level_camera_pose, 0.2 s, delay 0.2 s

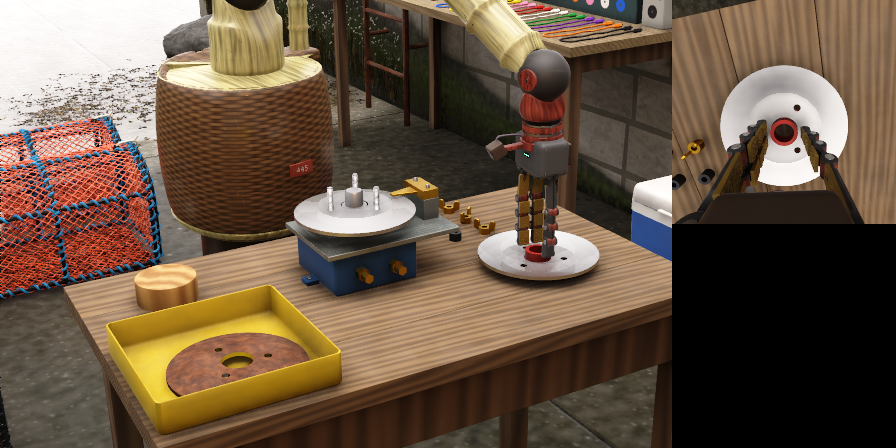R 311 683 1595, 1 100 0, 30 0 -95, 51. Base. Camera 727, -2 37 93, 100 4 0
R578671649501600500530500405051 B500500500

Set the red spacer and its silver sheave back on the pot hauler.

R578673649501600499530499405051
